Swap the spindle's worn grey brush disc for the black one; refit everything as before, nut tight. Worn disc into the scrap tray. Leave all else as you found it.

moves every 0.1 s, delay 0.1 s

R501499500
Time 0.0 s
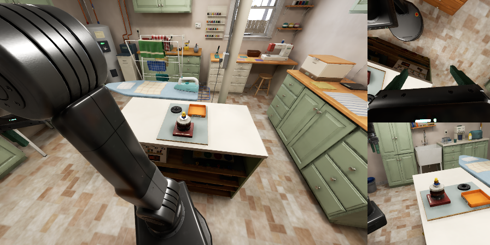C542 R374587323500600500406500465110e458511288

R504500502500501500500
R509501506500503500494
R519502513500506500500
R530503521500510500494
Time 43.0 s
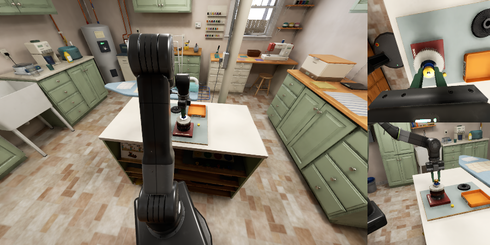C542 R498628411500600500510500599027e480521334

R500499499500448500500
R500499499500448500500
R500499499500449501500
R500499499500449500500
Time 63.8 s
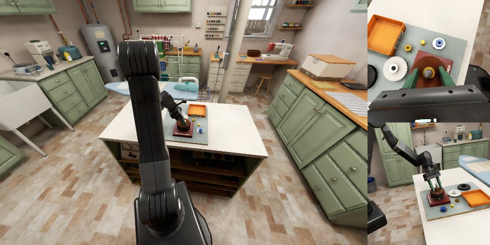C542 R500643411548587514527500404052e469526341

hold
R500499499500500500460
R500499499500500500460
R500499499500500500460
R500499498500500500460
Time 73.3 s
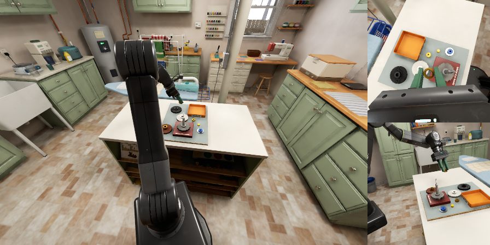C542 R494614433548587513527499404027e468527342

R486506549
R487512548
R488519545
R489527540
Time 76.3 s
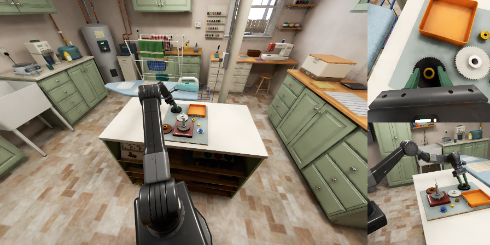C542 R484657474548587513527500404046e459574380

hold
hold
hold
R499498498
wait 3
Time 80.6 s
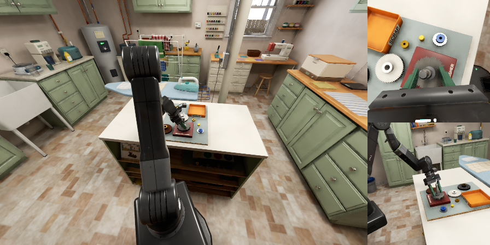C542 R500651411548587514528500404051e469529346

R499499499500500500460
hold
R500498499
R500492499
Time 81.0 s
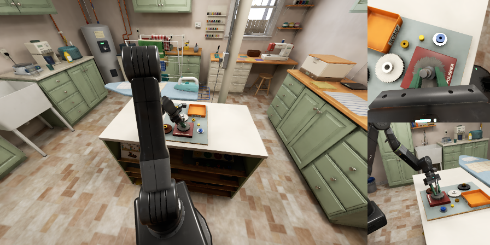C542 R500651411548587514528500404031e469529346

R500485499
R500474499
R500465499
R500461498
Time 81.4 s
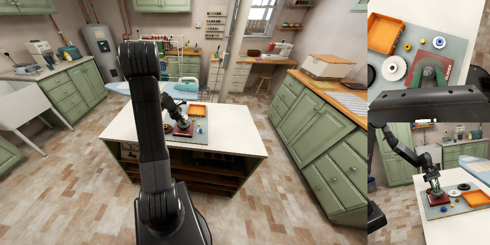C542 R500643411548587514528500404031e469526342

R500461499
R499461499
R499460500
R500460500
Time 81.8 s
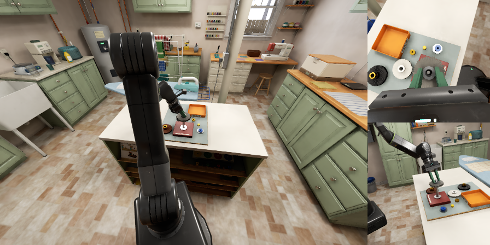C542 R500626411548587514528500404031e471520331

R502463501
R506472510
R511481522
R518491535
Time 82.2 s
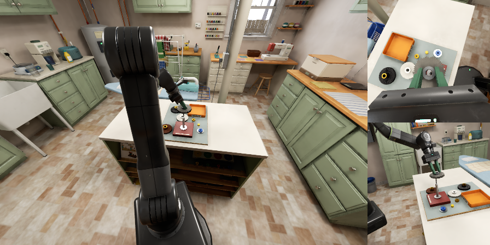C542 R501612415547587514528500404031e472517326

R523497544
R524500548
R524500549
R525501549
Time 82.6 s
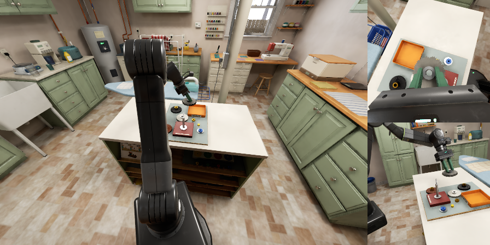C542 R511611434547587513527499404031e474525339

R525504548
R523511547
R522518545
R520528540
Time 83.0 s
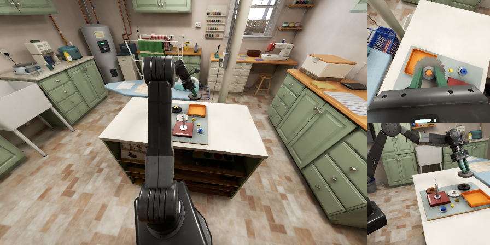C542 R521615455547587513527499404031e478539358

R517536534
R513543526
R509547518
R505545510
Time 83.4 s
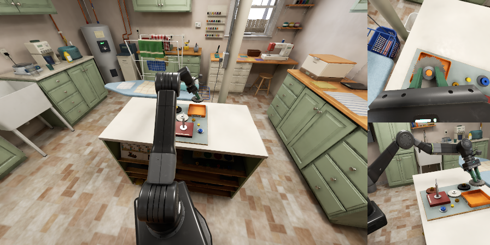C542 R529632469548587513527499404031e482557373

R502539505
R500527501
R499517499
R499508498
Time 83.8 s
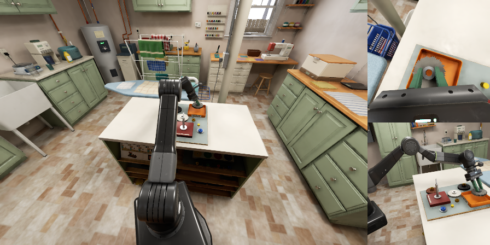C542 R530647472548587513528500404031e483567378

R499503499
hold
hold
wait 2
R499501494
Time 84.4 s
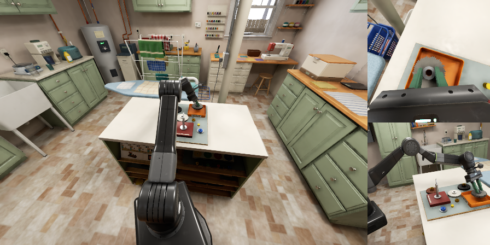C542 R530649472548587514528500404031e483568379

R498503490
R497507490
R498511493
R499514496
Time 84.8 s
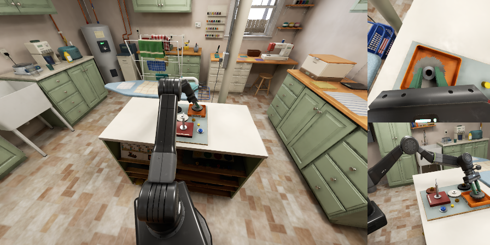C542 R529652469548587514528500404031e483566378

R500514498
R499510498
R499506499
R499502499
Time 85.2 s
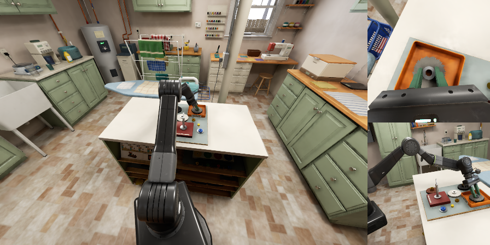C542 R529657468548587513528500404031e483568379

R500501499500501500521
hold
hold
hold
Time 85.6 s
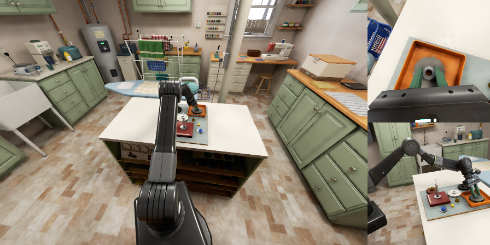C542 R529658469548587513527500404031e483569379

hold
hold
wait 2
R499493498
R498486498
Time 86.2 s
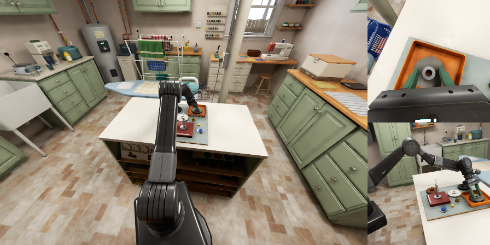C542 R529658468548587513527500404052e483569379

R495476499
R490470500
R478473501
R465482502
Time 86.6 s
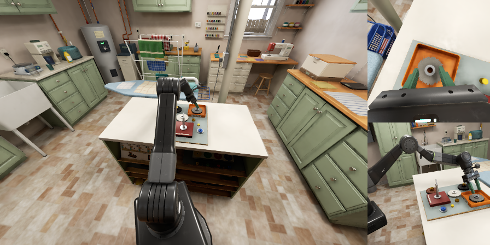C542 R526648469548587513527500404052e482564377

R455492504
R451496505
R450499504
R450499504
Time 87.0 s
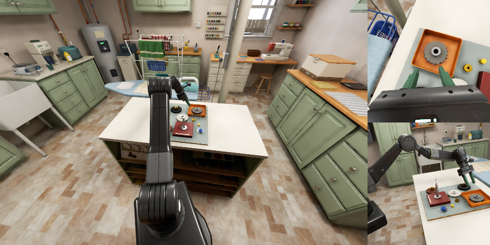C542 R506645471548587513527500404052e473563376

R452500504
R456501503
R468507502
R480513501
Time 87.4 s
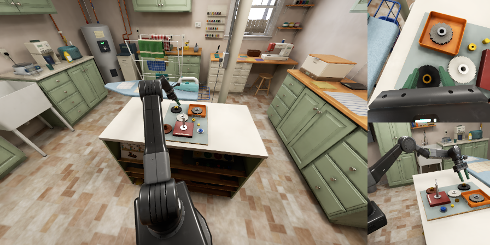C542 R487645473548587513527500404052e462567377

R491513500
R496508500
R500505499
R500503499
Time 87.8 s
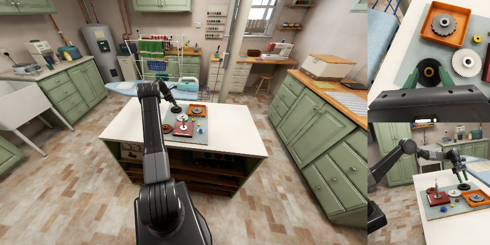C542 R483650473548587513527500404052e459571378

hold
R500499499
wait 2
R501503499
R501509499
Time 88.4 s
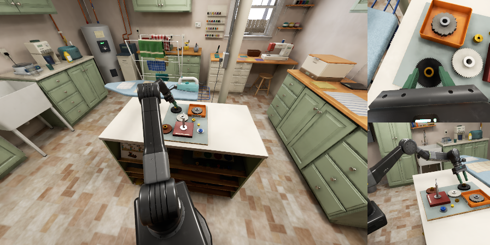C542 R483651473548587513527500404052e459571379

R501514499
R500515499
R500512499
R500507499
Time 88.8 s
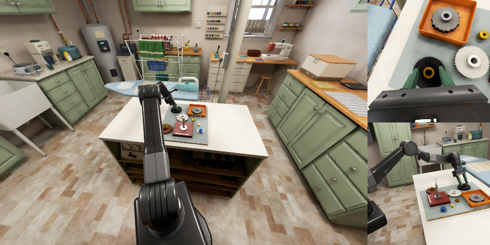C542 R483657473548587513527500404052e459574380

R500503499
hold
hold
hold
R500499499501500500460
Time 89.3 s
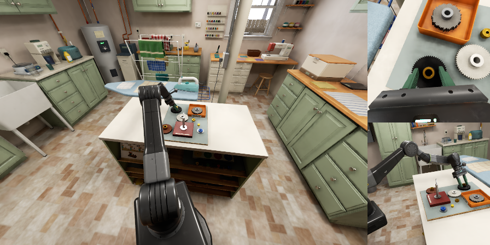C542 R483659474548587513527500404052e459575380

R500499499501500500460
R500499499500500500460
hold
R500499499500500500460
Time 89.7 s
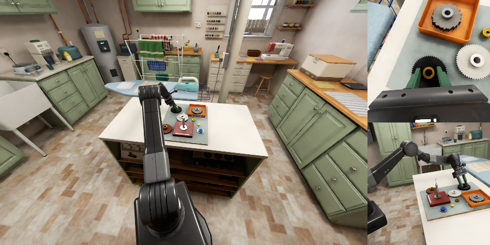C542 R483659474548587513527500404032e459575380

hold
R500496499
R500490499
R500478498
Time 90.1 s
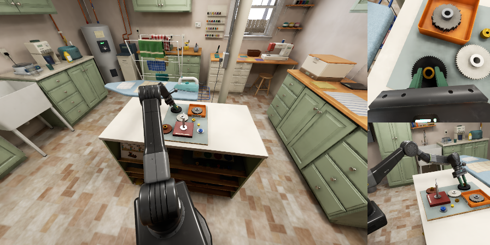C542 R483658474548587513527500404031e459575380

R500466497
R500457495
R501450493
R502448487
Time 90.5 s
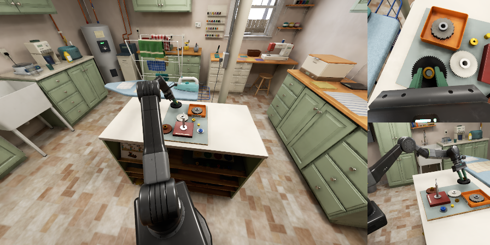C542 R484643472548587514527500404031e459568377

R504450481
R506454474
R509458467
R510464461
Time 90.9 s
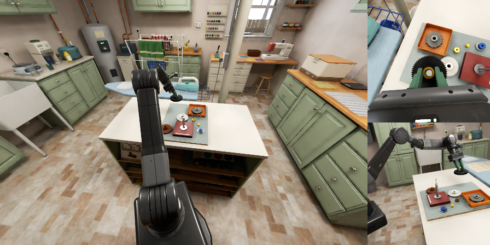C542 R486622464548587514527500404031e461553368

R511472456
R512480452
R513486450
R513491449
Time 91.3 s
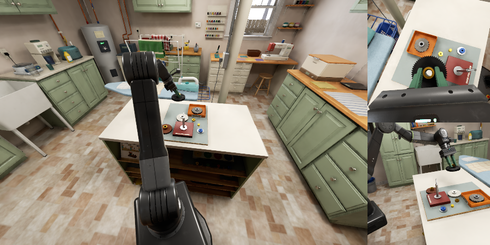C542 R491611444548587514527501404031e465534351

R513495448
R513498448
R513499450
R511503457
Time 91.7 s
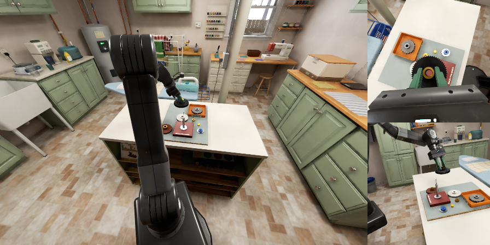C542 R497610423548587514527501404031e469522333

R508509469
R505512482
R502511492
R500508497
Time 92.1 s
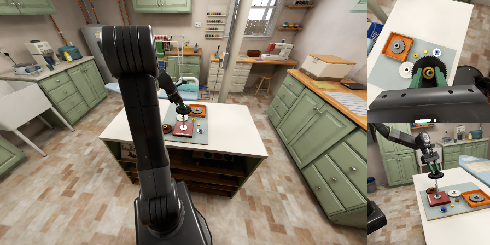C542 R500614411548587514527500404031e472517324

R499505499
hold
R500500499
hold
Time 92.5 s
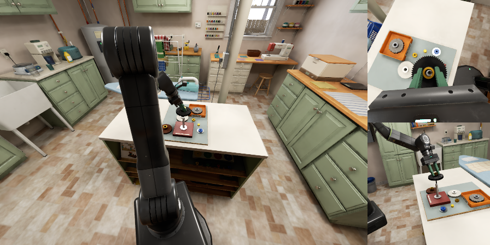C542 R500616411548587513527500404031e472517325

R500499499
hold
R500502499
R500509499
R500518499
R500527499
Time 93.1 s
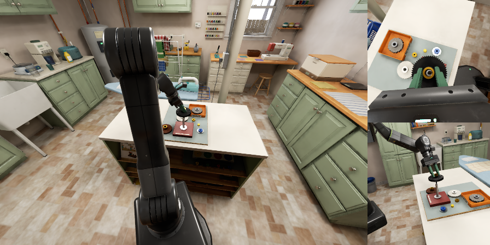C542 R500619411548587513527500404031e471518326

R500532499
R500533499
R500533499501499500500
R500533499
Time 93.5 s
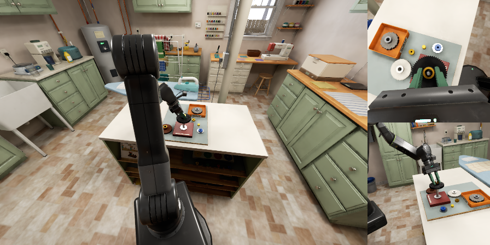C542 R500633411548587513527500404031e470522334

R500531499
R500530499
R499525498
R500517498
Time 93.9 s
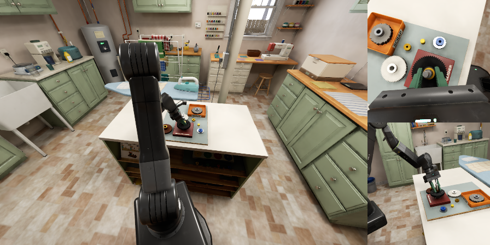C542 R500648411548587514528500404031e469527342

R500509499500500500500
R500504499
R500501499500500500521
hold
